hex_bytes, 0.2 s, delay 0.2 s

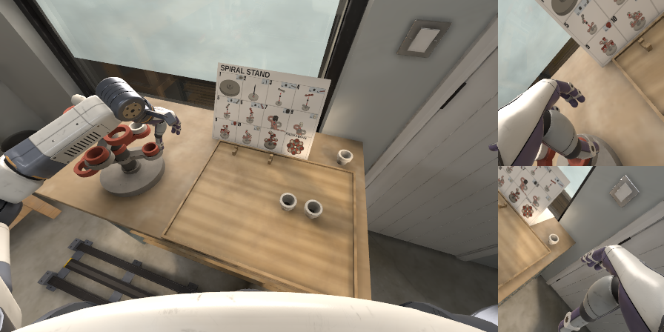R 450 244 179, 0 100 0, 0 0 100, 96, tips 15 -12 123, 21 106 124, 4 106 125, -13 107 122, -28 104 102. L -268 441 463, -16 99 -2, -29 -7 -95, 69, tips 15 -5 125, 24 -88 125, 6 -88 125, -10 -40 66, -21 -39 59. Base. Head 0 52. Camera 593, 0 79 62, 100 0 0

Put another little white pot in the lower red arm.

800800800800800800000800800800800800800800800800800800800800800800A4C8158257E68E08BA48F800800800800800800800800800800800800800800800800800800800800
